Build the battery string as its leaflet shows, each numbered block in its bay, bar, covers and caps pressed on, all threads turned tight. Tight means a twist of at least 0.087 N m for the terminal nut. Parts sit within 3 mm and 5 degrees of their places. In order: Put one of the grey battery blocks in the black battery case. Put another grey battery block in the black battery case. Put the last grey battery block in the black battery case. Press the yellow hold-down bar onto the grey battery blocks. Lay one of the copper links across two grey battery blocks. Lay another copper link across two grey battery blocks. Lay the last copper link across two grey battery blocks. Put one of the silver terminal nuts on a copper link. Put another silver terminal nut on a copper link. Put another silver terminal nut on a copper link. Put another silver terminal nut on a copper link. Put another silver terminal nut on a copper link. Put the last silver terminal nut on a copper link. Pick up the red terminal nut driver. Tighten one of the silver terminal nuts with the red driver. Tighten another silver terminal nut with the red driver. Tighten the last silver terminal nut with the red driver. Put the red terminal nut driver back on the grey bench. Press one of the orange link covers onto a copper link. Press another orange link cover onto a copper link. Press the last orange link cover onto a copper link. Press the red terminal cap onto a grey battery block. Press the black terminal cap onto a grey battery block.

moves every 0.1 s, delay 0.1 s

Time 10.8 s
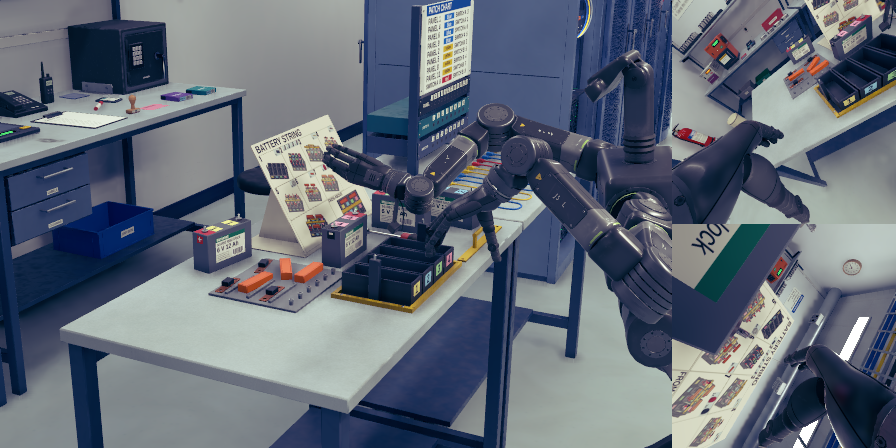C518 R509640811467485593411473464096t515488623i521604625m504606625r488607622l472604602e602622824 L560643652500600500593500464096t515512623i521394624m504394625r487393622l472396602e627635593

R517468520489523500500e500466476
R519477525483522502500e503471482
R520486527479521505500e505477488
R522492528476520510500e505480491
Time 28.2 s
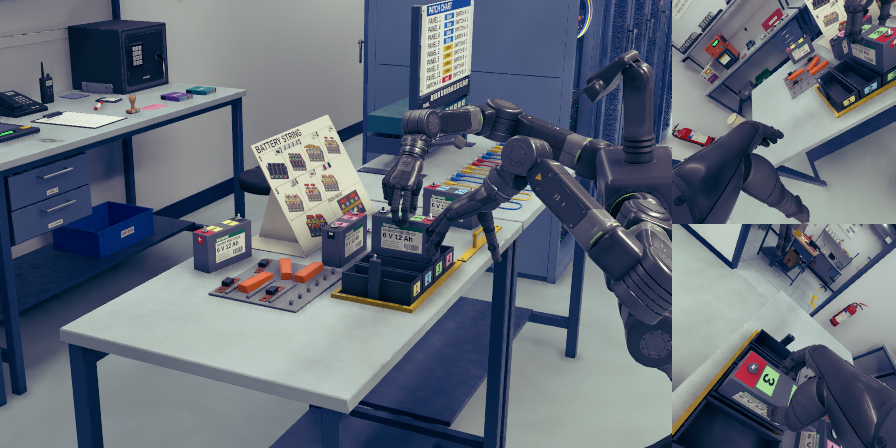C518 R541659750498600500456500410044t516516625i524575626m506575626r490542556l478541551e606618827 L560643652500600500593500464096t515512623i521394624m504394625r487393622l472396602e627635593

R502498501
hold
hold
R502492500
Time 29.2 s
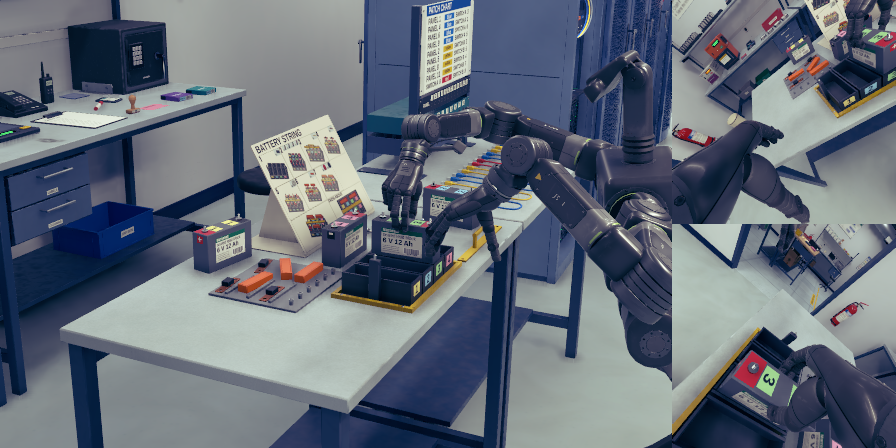C518 R541661750498600500456499410044t516516625i524575626m506575626r490542556l478541551e605620828 L560643652500600500593500464096t515512623i521394624m504394625r487393622l472396602e627635593

hold
hold
R502500501
R502508501e499503500
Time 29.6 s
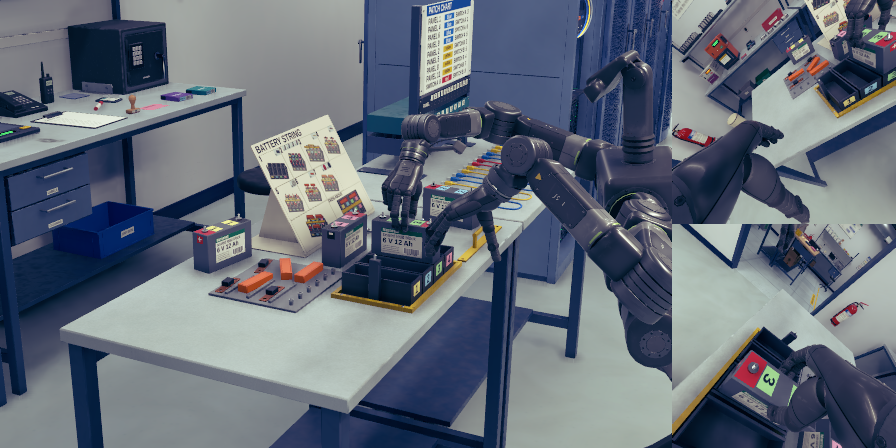C518 R541661750498600500456499410044t516516625i524575626m506575626r490542556l478541551e605620828 L560643652500600500593500464096t515512623i521394624m504394625r487393622l472396602e627635593

R502513501e499507501
R501511501e499507501
R502507501e499504500
R502503501e499501499
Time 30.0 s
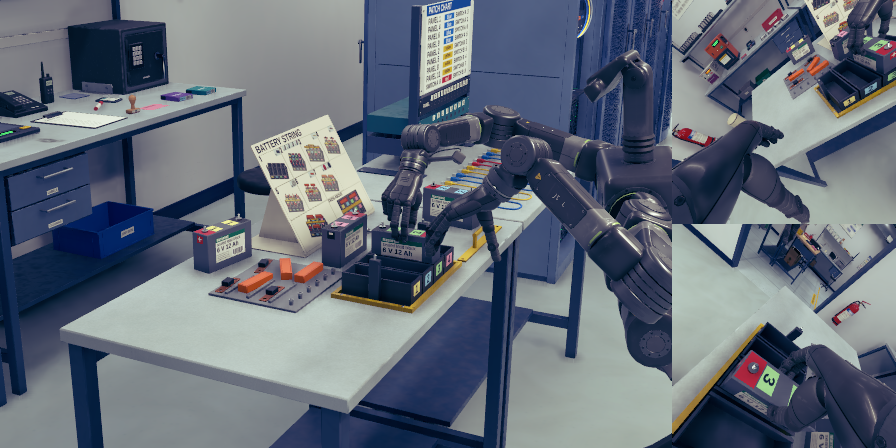C518 R541668750498600500456499410044t516516625i524575626m506575626r490542556l478541551e605623829 L560643652500600500593500464096t515512623i521394624m504394625r487393622l472396602e627635593

Re499498498
R501495501
hold
hold
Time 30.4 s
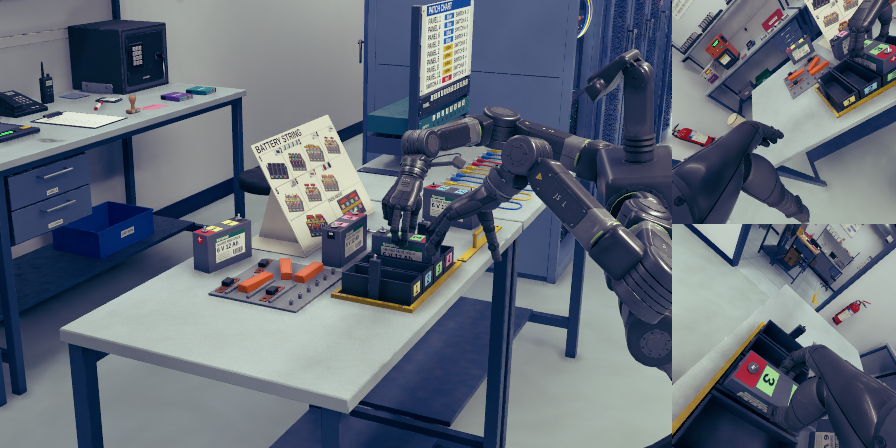C518 R541670750498600500456499410044t516516625i524575626m506575626r490542556l478541551e605624829 L561643652500600500593500464096t515512623i521394624m504394625r487393622l472396602e628635593

R501500501t502531491i498484496m500484494r500501500
Rt500511498i499494499m500494498
Rt500499500i500501500m500501500r500499500
Rt500499500i500501500m500501500r500499500
Rt500499500i500502500m500502500
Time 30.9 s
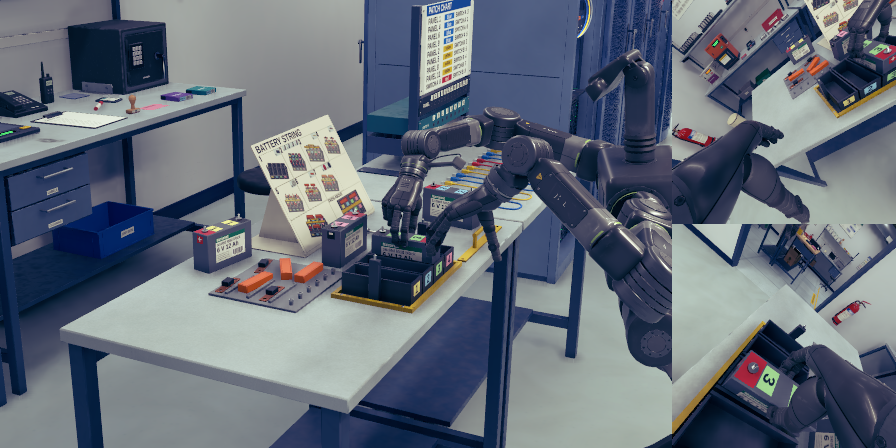C518 R541671750498600500456499410046t516515625i524576626m506576626r490543556l478541551e605624829 L561643652500600500593500464096t515512623i521394624m504394625r487393622l472396602e627635593

Rt500499500i500502500m500502500
Rt500495500i500505500m499505500r500500501l500499501
Rt499493500i500508500m500507500r500498503l501498503
Rt499496499i500505499m500505499r500499506l501499505
Rt499500499l500499504
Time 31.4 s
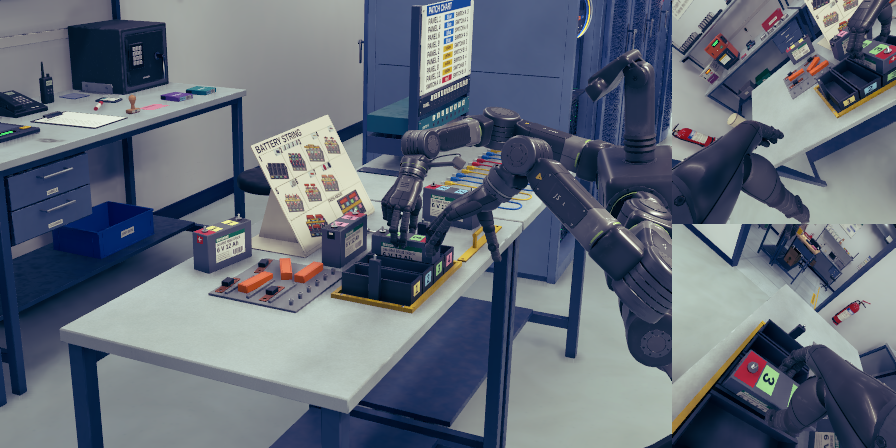C518 R541671750498600500456499410057t516509625i524582626m506581626r490541557l478540552e605624829 L560643652500600500593500464096t515512623i521394624m504394625r487393622l472396602e627635593

Rt500502500r500500503l500500502
Rt500502500r500500502l500500502
R502498501r500500502
R501492501
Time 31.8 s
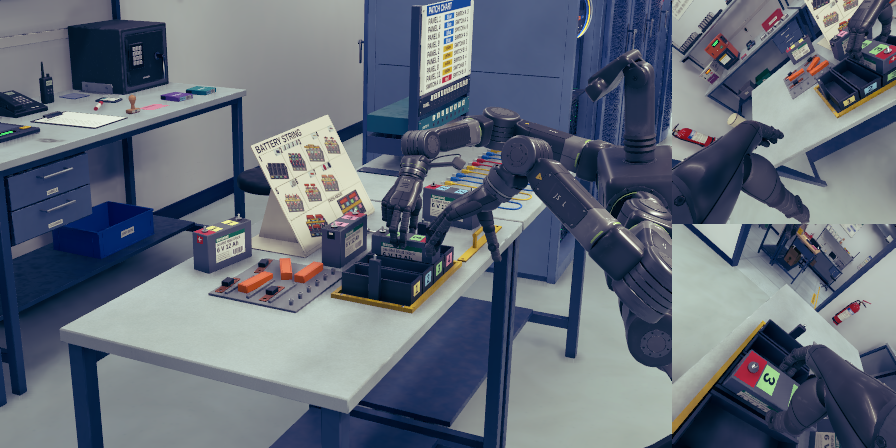C518 R541671750498600500456499410059t515510624i524584625m506584625r490540563l478539557e605624829 L560643652500600500593500464096t515512623i521394624m504394625r487393622l472396602e627635593

R501485501r500500502l500500502
R501481501r500500502
R502483501
R502489500
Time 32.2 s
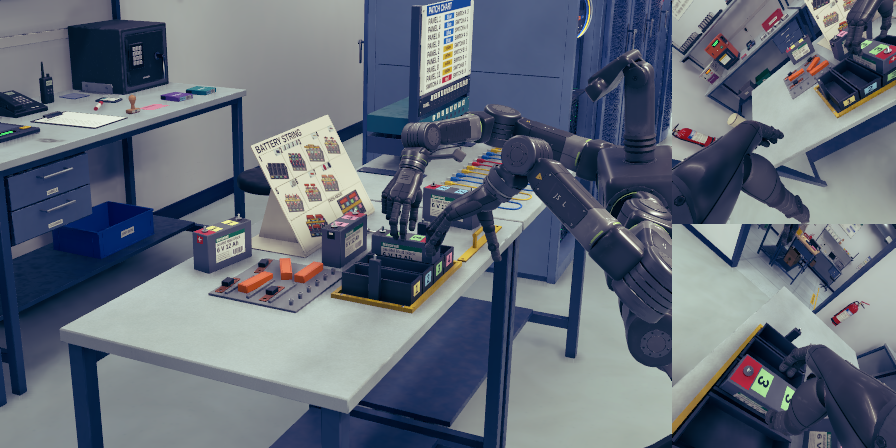C518 R541665751498600500456499410059t515510624i524584625m506584625r490540565l478539559e605622828 L560643652500600500593500464096t515512623i521394624m504394625r487393622l472396602e627635593

R501495500
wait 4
R501499501
hold
hold
R502489505t500497500i499502500m500503500e503491501
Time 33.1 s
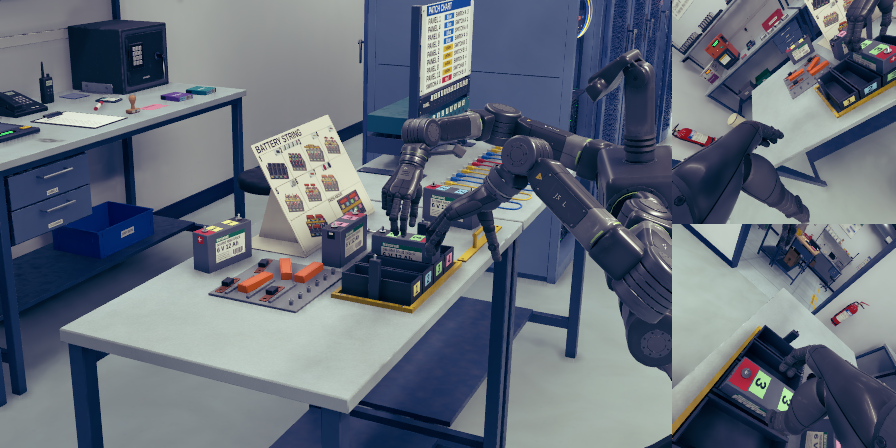C518 R541664750498600500456499410059t515510624i524584625m506584625r490541566l478539559e605621828 L560643652500600500593500464096t515512623i521394624m504394625r487393622l472396602e627635593

R505479511
R511479527500501500500m500502500
R518486544500502500500
R522493554500503500500e532502536
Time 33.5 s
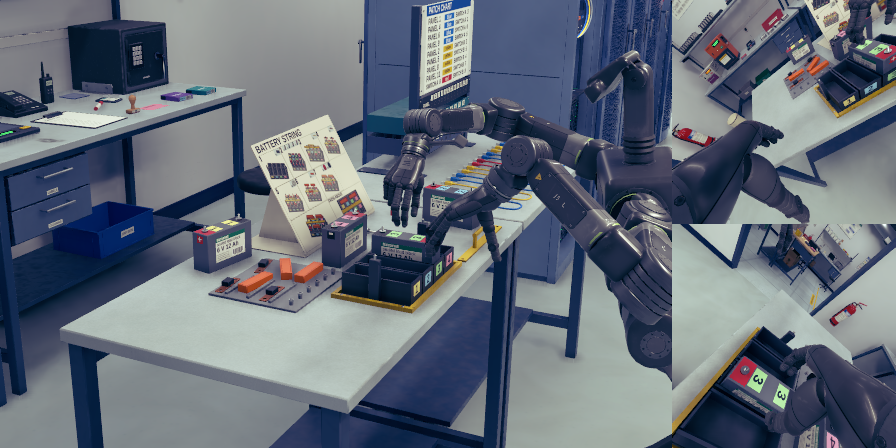C518 R543658755498600501456500410063t515508624i523586625m506586625r490541566l478539559e609618831 L560643652500600500593500464096t515512623i521394624m504394625r487393622l472396602e627636593

R523497557500503499500e536505535
R523500557500503499500e539508534
R523502556500502499500e538510530
R523502555500502499500e538510526
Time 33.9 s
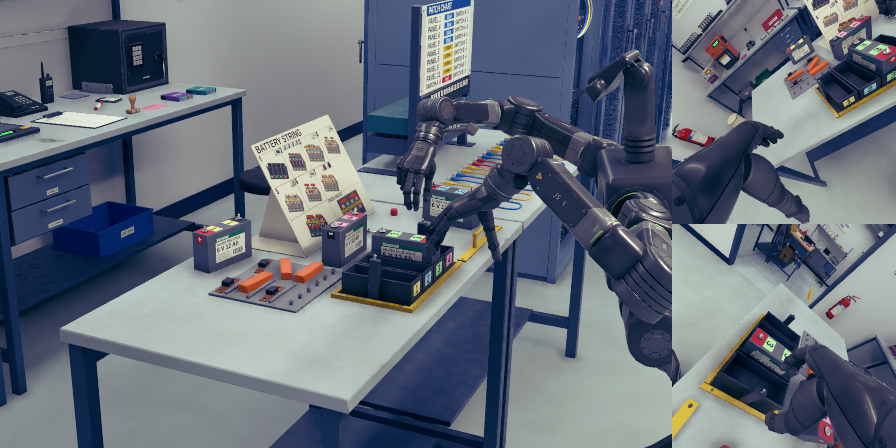C518 R552656779498600500452499412064t515508624i523586625m506586625r490541566l478539559e624621846 L561643652500600500593500464096t515512623i521394624m504394625r487393622l472396602e627635593

R522502555500503499500e538510523
R522501557500503499500e539510520
R523501556500503499500
R522501555
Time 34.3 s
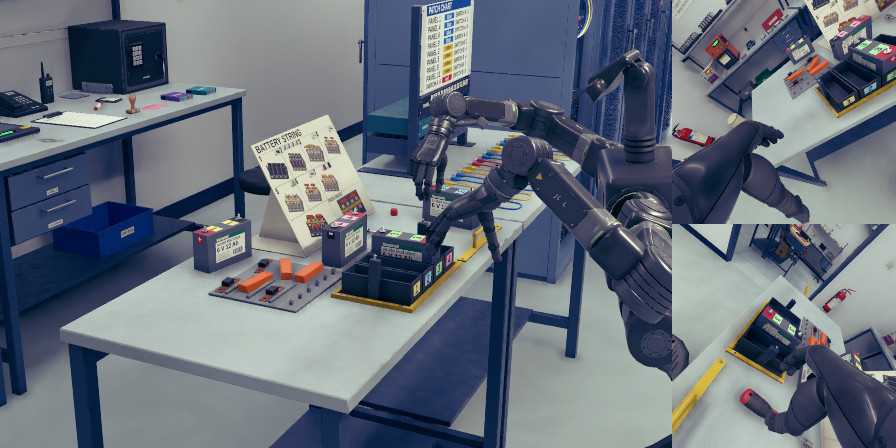C518 R562658802499600500448499414064t515508624i523586625m506586625r490541566l478539559e640625856 L561643652500600500593500464096t515512623i521394624m504394625r487393622l472396602e627635593

R522502556501503500500
R522502555501503500500
R522502555500503499500
R521501554500503499500
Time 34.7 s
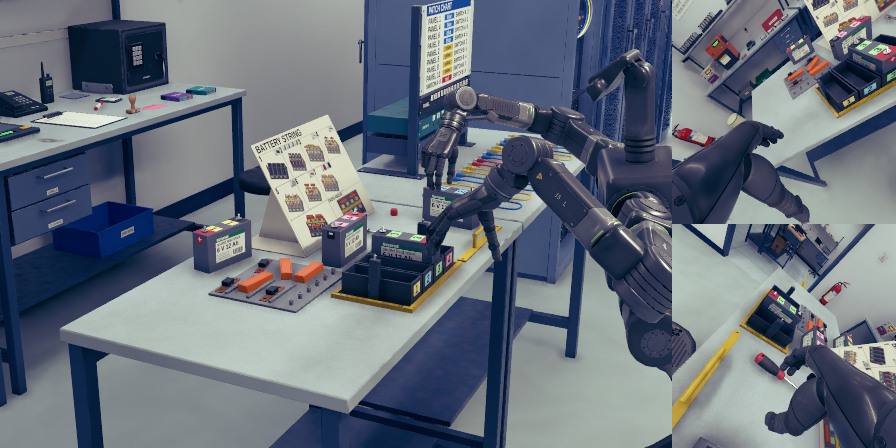C518 R571659825498600500445499417064t515508624i523586625m506586625r490541566l478539559e655630861 L561643652500600500593500464096t515512623i521394624m504394625r487393622l472396602e627635593

R519501549e520503504
R515501538500502499500e514501502
R510500526e509500501
R505500513
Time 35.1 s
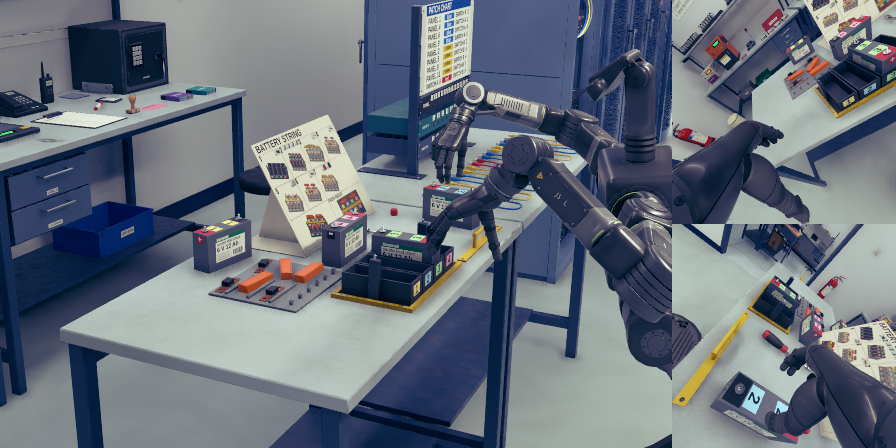C518 R579659846499600500442499419064t515508624i523586625m506586625r490541566l478539559e664632863 L561643652500600500593500464096t515512623i521394624m504394625r487393622l472396602e627635593

R501499504501500500500
hold
hold
hold
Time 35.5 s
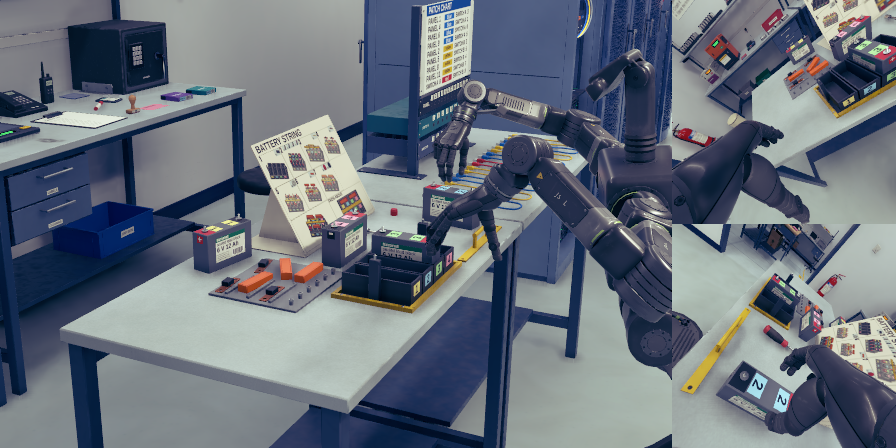C518 R581660849499600500442500419064t515508624i523586625m506586625r490541566l478539559e665632863 L561643652500600500593500464096t515512623i521394624m504394625r487393622l472396602e627635593

hold
hold
R499499499
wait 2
R500500499
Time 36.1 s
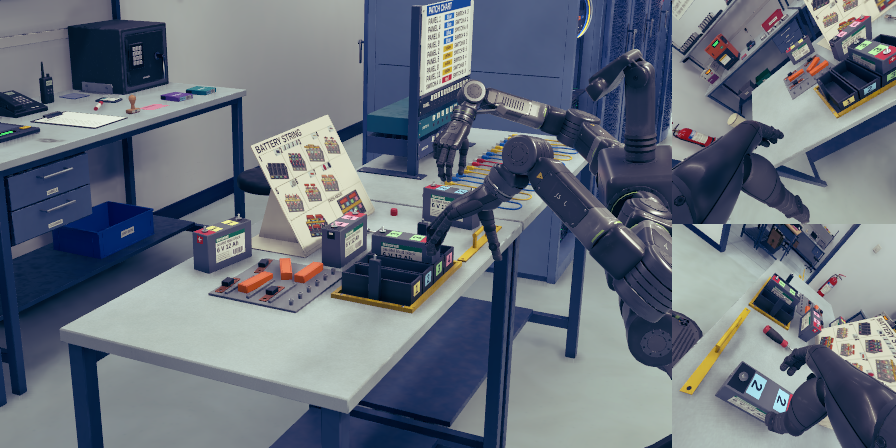C518 R580659849499600500442500419064t515508624i523586625m506586625r490541566l478539559e665632863 L561643652500600500593500464096t515512623i521394624m504394625r487393622l472396602e627635593

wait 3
R500499500
hold
hold
R500506500
R500513500
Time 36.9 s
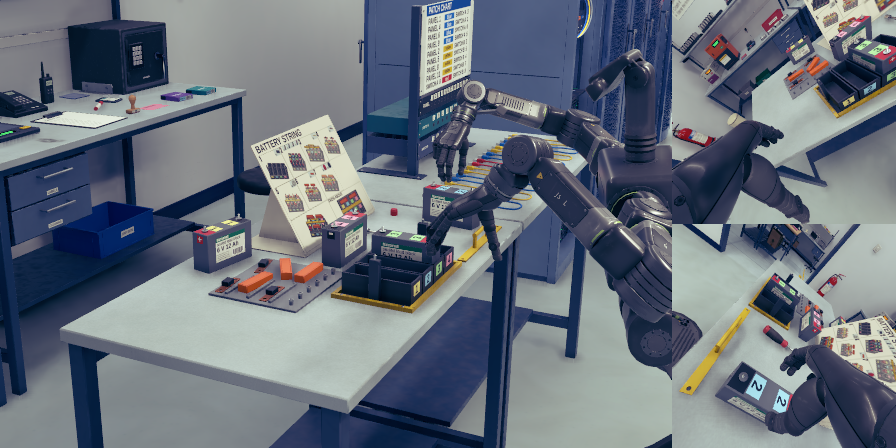C518 R580660849499600500442500419064t515508624i523586625m506586625r490541566l478539559e665632863 L561643652500600500593500464096t515512623i521394624m504394625r487393622l472396602e627635593

R500517501
R499516501
R500514500
R500512500
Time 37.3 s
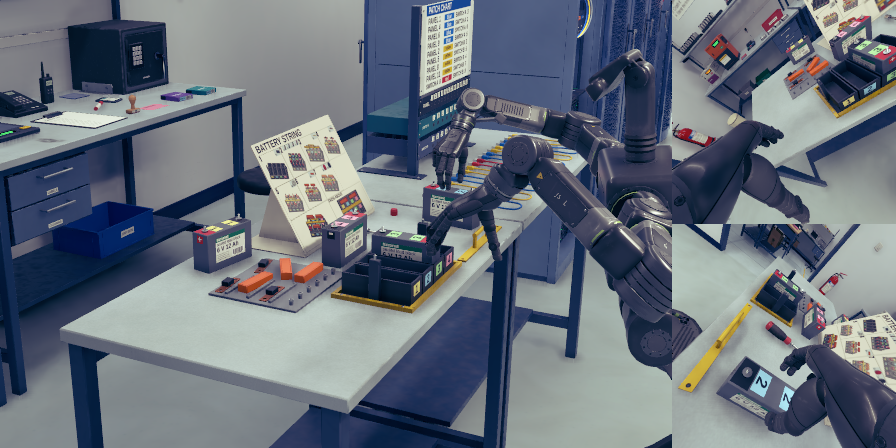C518 R580666849500600500442500419064t515508624i523586625m506586625r490541566l478539559e666634863 L561643652500600500593500464096t515512623i521394624m504394625r487393622l472396602e627635593

R500511500
R500510499
R500506499
R500502500
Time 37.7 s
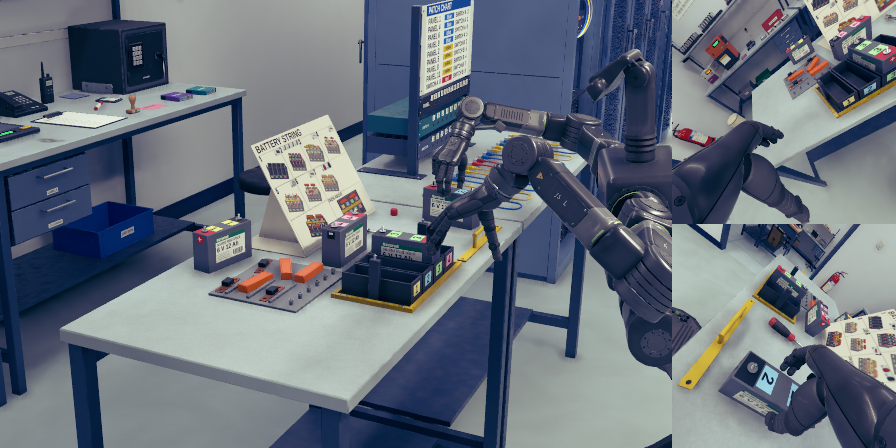C518 R580671849499600500442500419064t515508624i523586625m506586625r490541566l478539559e667635863 L561643652500600500593500464096t515512623i521394624m504394625r487393622l472396602e627635593

hold
hold
Rt500504500i500496500m500497500
Rt500510500i500490500m500492500
Rt500513500i500487500m500488500
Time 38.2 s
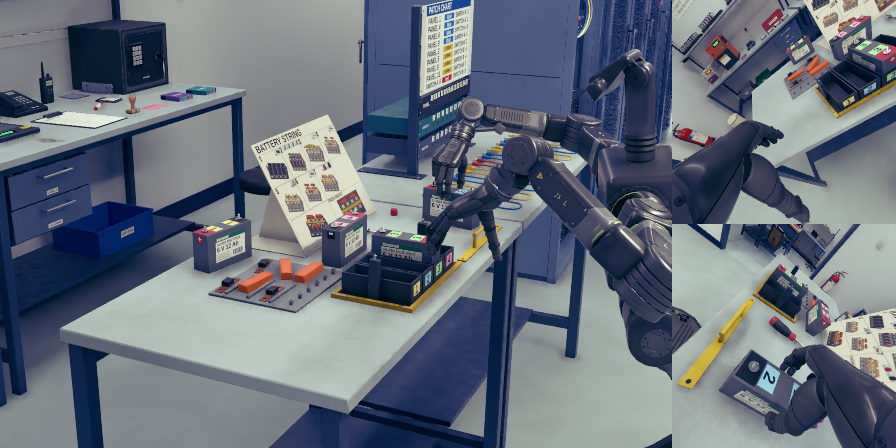C518 R580672849499600500442500419062t515508624i523585625m506586625r490541566l478539559e667635863 L561643652500600500593500464096t515512623i521394624m504394625r487393622l472396602e627635593

Rt500512500i500488500m500488500
R500499500500500499500t500506500i500501500m500498500
Rt501512498i500494499m500495498r500500499
R501500501t502528493i499487498m500488496r500500497l501500497
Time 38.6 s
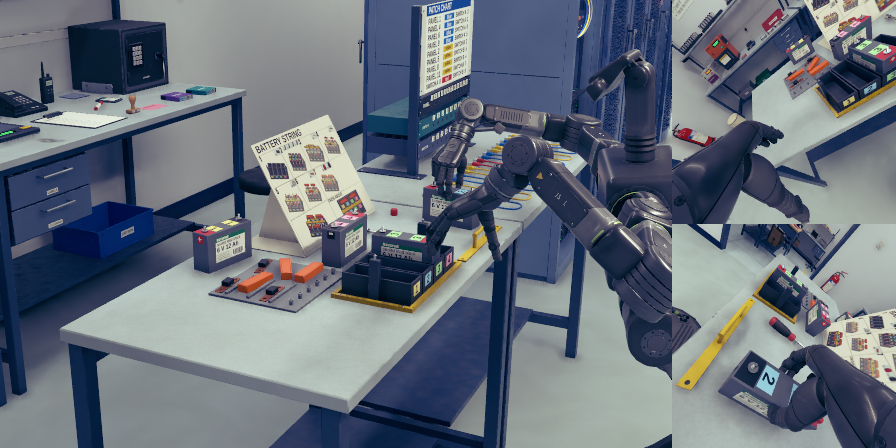C518 R580672849500600500442500419047t515516625i524577626m506577626r490541566l478539559e666635863 L561643652500600500593500464096t515512623i521394624m504394625r487393622l472396602e627635593

Rt503538488i498479496m499481494
Rm499481494r500500497
Rt503538487i498477495m499478493r500500497l501501498
Rl501501498
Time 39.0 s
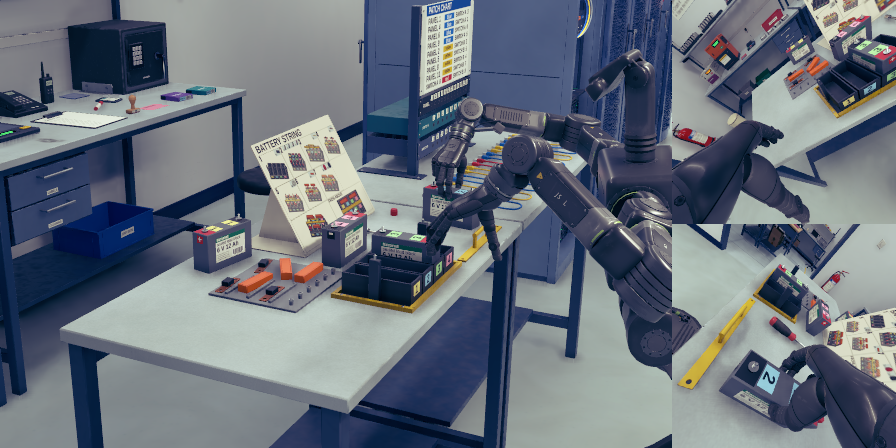C518 R580672849500600500442500419044t515519624i523577625m506578625r491540563l479539556e666635863 L561643652500600500593500464096t515512623i521394624m504394625r487393622l472396602e627635593

Rr499500497l500500498
Rr499500497l500500498
R501499500
R500495500r500501498l500501498
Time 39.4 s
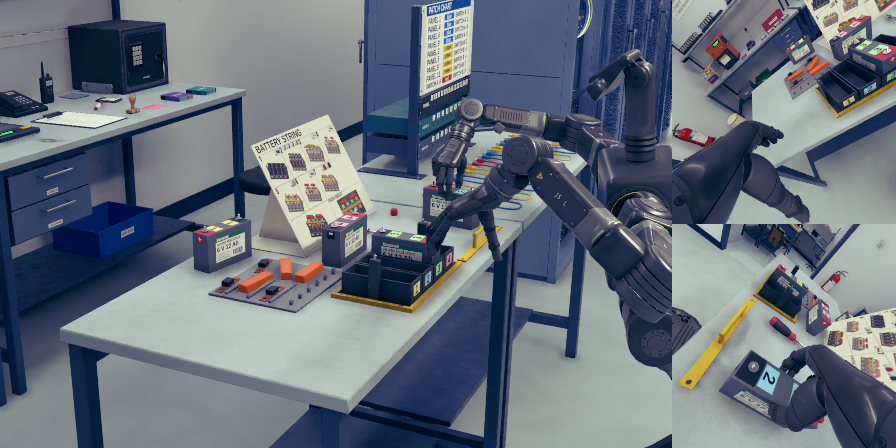C518 R580672849500600500442500419044t515519624i524577625m506577625r490540559l479540554e666635863 L561643652500600500593500464096t515512623i521394624m504394625r487393622l472396602e627635593

R500490500
R500486500
R501481499t504539486m500479493r500501499l500501499
R501474498
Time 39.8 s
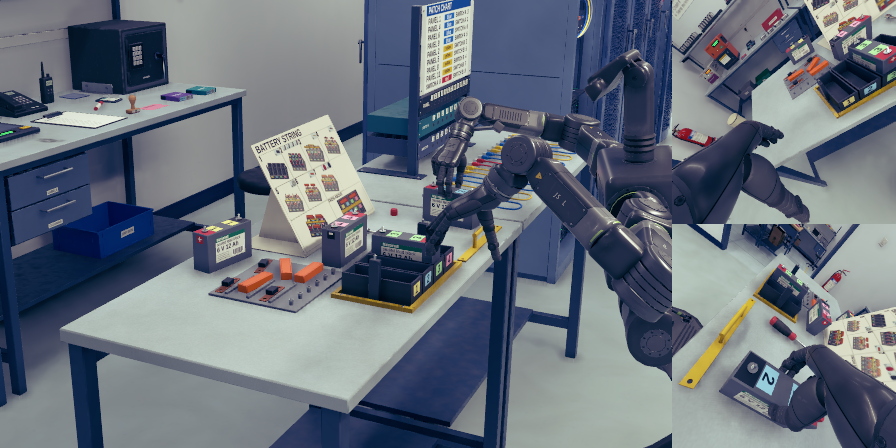C518 R580671850501600500442501419044t515518625i524577626m506577626r490541557l478541552e666635863 L560643653500600500593500464096t515512623i521394624m504394625r487393622l472396602e627635593

R501466497
R500466497i498479495r500501499
R500474498
R500484499
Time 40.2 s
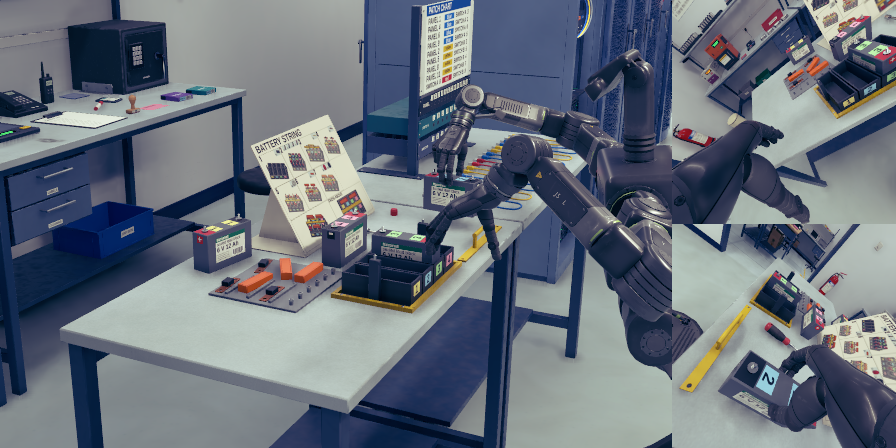C518 R580662849500600500442500419044t515518625i524577626m507577626r490542556l478542551e665633863 L561643653500600500593500464096t515512623i521394624m504394625r487393622l472396602e627635593

R501490498
hold
hold
hold
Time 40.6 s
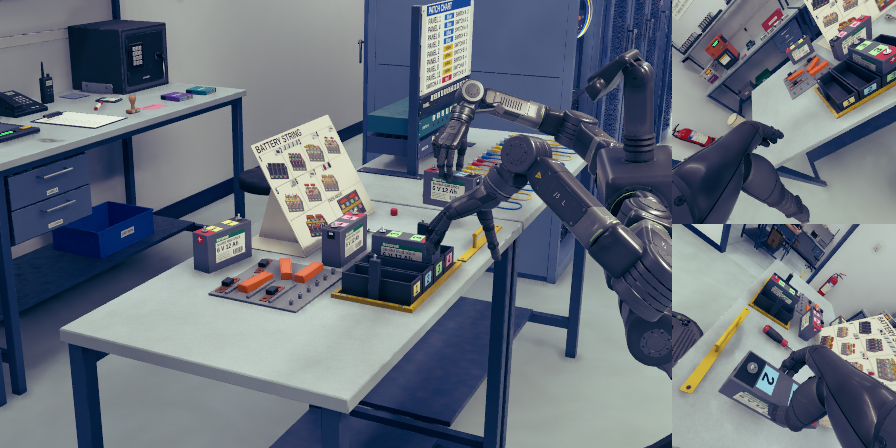C518 R580659849501600500442500419044t515518625i524577626m507577626r490543556l478542551e664632863 L560643653500600500593500464096t515512623i521394624m504394625r487393622l472396602e627635593

hold
hold
R502493497
hold
R502492497
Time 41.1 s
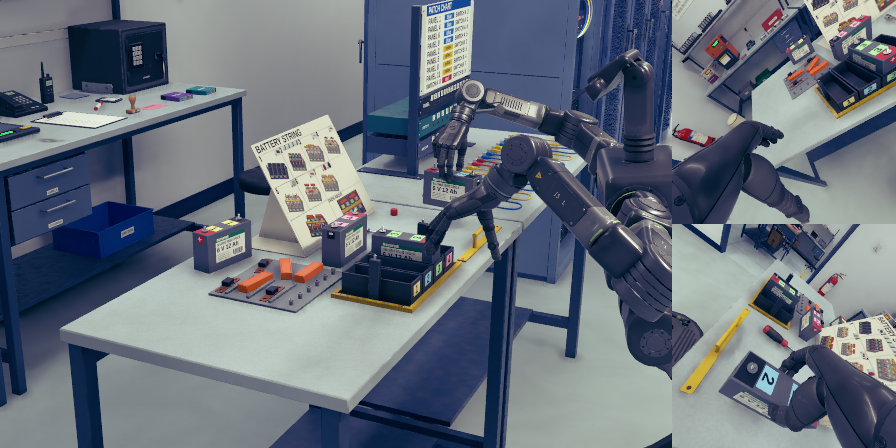C518 R580659849501600500442500419044t515518625i524577626m507577626r490543556l478542551e664632863 L560643653500600500593500464096t515512623i521394624m504394625r487393622l472396602e627635593

hold
hold
R500484497
R499476493
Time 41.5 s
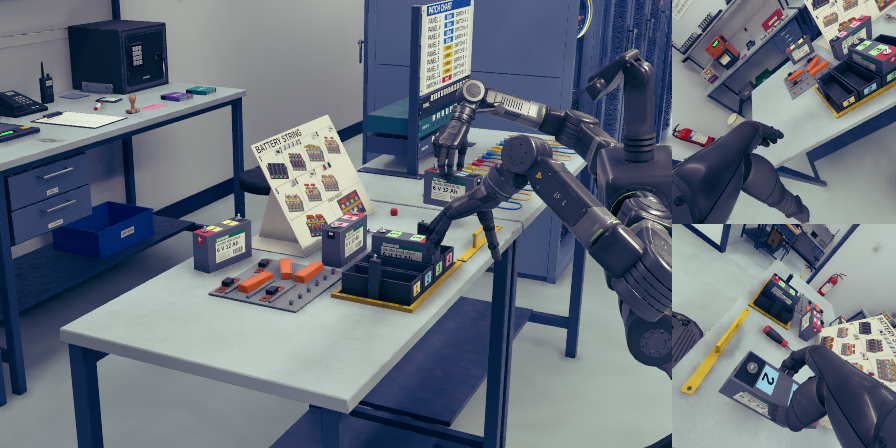C518 R580659849501600500442500419044t515518625i524577626m507577626r490543556l478542551e664632863 L560643653500600500593500464096t515512623i521394624m504394625r487393622l472396602e627635593

R494475480500499501500e490492498
R489480468e488490498 Le501500500
R485482459500498500500e484490496
R484483458500498500500e481492496
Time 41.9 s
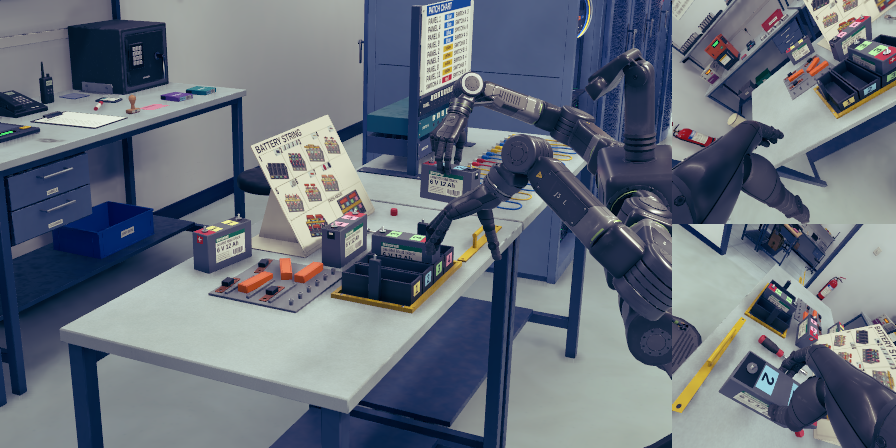C518 R576653840500600500442500418044t515518625i524576626m507577626r490543556l478542551e661630862 L561643653500600500593500464096t515512623i521394624m504394625r487393622l472396602e628635593

R484482458e481491495
R485483458500499500500e480490494
R486482458500498501500e477488492
R486482457e476488491
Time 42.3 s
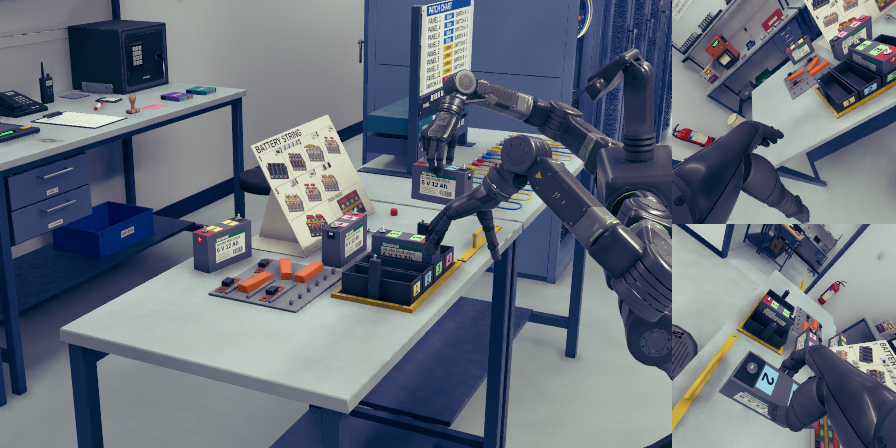C518 R569648823500600500444500417044t515518625i524576626m507577626r490543556l478542551e652626860 L560643653500600500593500464096t515512623i521394624m504394625r487393622l472396602e628635593

R485482458500499500500e476489490
R484482458500499500500e473486487
R485483459500498500500e475485486
R485483459e475487485
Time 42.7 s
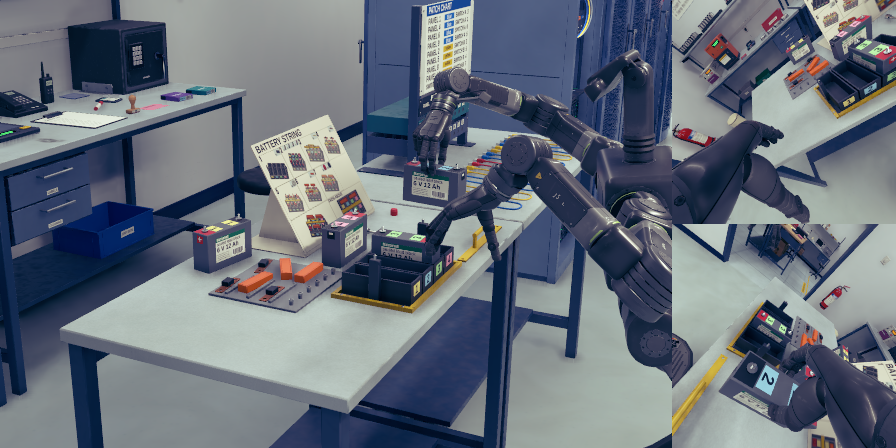C518 R562644806501600501446501416044t515518625i524576626m507577626r490543556l478542551e641621856 L560643652500600500593500464096t515512623i521394624m504394625r487393622l472396602e627635593

R485482458499499501500e474487483
R485484459500499501500e474487481
R485484459500498500500e473486478
R485484459e474488477
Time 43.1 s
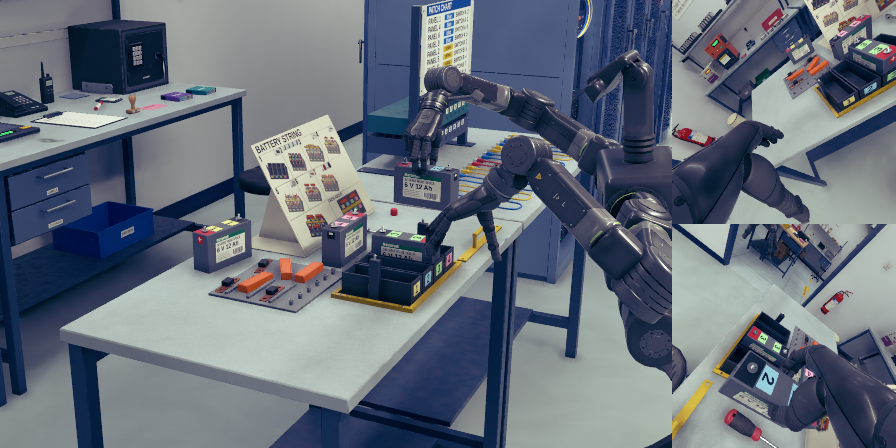C518 R555640788500600500448500415044t515518625i524576626m507577626r490543556l478542551e630616849 L560643652500600500593500464096t515512623i521394624m504394625r487393622l472396602e627635593

R485486459500499501500e474488475
R485488459500499501500e475490474
R486488458500498501500e477488472
R486490459e476491470
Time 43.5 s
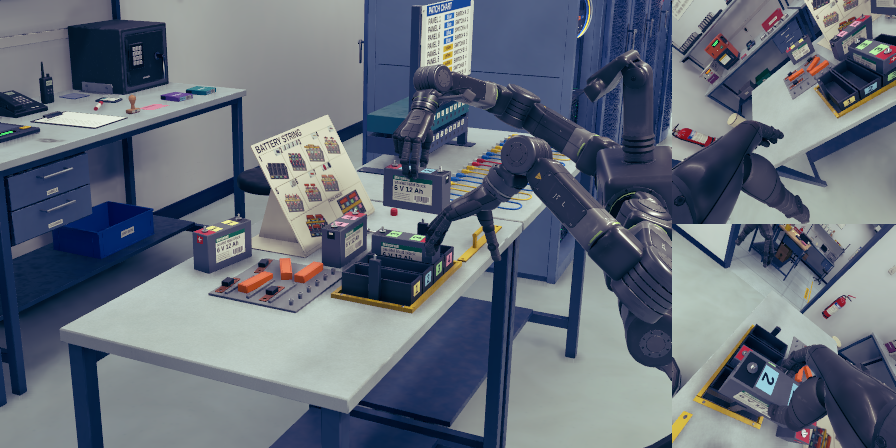C518 R548637771500600500450501413044t515518625i524576626m507577626r490543556l478542551e618612839 L560643652500600500593500464096t515512623i521394624m504394625r487393622l472396602e627635593

R485491459500499500500e476492467
R485491459499499500500e477491465
R486492460499498501500e479491464
R486494460e481494464
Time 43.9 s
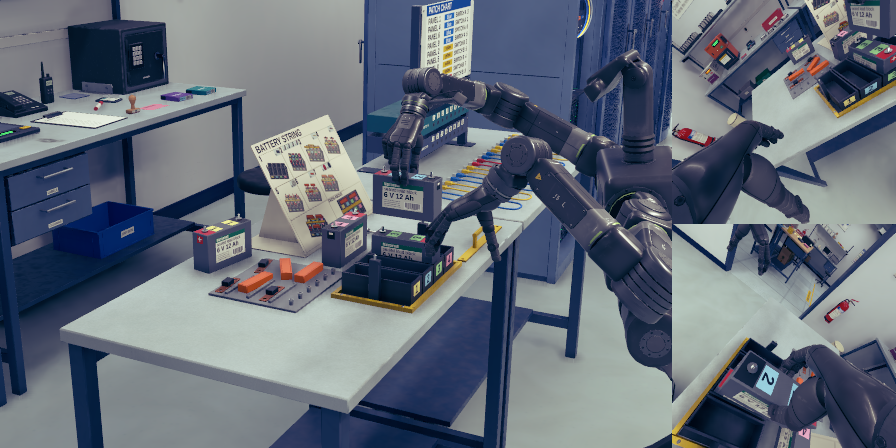C518 R541636753501600500452501412044t515518625i524576626m507577626r490543556l478542551e608608825 L560643652500600500593500464096t515512623i521394624m504394625r487393622l472396602e627635593

R488506465500499501500e482502469
R490517472e485508477
R493526481500499500500e489512486
R496525488e492512492
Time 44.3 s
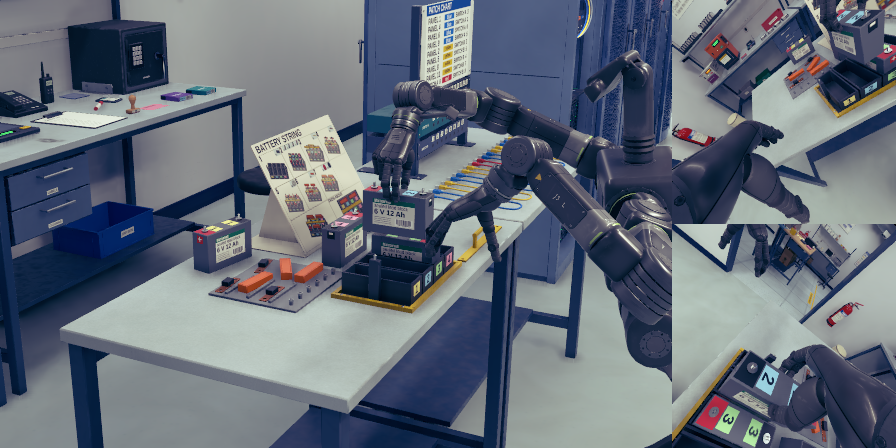C518 R535642739501600501453501411044t515518625i524576626m507577626r490543556l478542551e601609813 L560643652500600500593500464096t515512623i521394624m504394625r487393622l472396602e627635593

R498520492e494511495
R500512494e494509496
R501501496e498503497
R502497499e499500497
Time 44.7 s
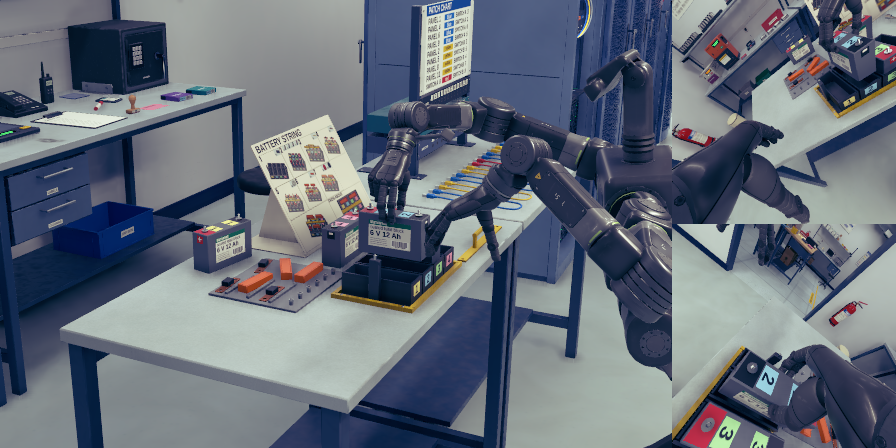C518 R533652735501600500454501411044t515518625i524576626m507577626r490543556l478542551e598614811 L560643652500600500593500464096t515512623i521394624m504394625r487393622l472396602e627635593

Re500497498
hold
hold
hold
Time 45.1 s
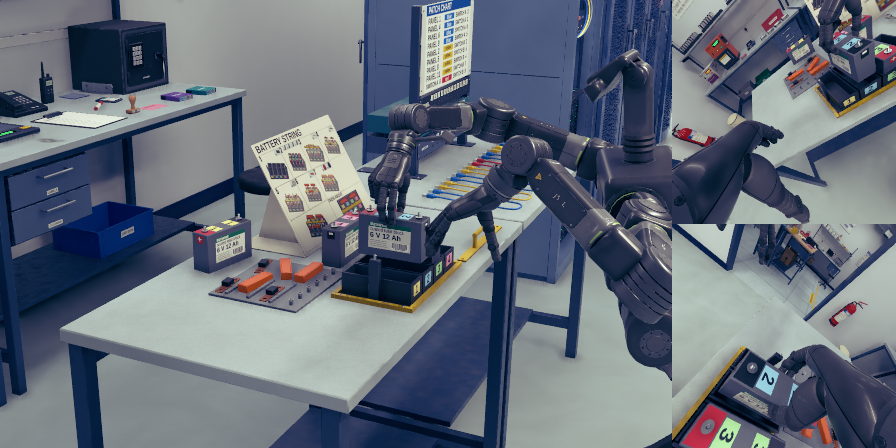C518 R533653735501600500454501411044t515518625i524576626m507577626r490543556l478542551e598615811 L560643652500600500593500464096t515512623i521394624m504394625r487393622l472396602e627635593

R502493501
R503493503
hold
hold
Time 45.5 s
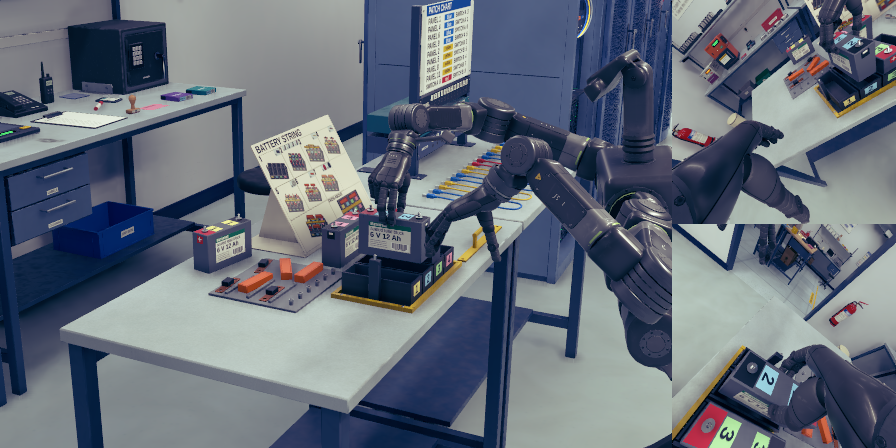C518 R533653736501600500454501411044t515518625i524576626m507577626r490543556l478542551e598615811 L560643652500600500593500464096t515512623i521394624m504394625r487393622l472396602e627635593

hold
hold
hold
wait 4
R503497501501499499500
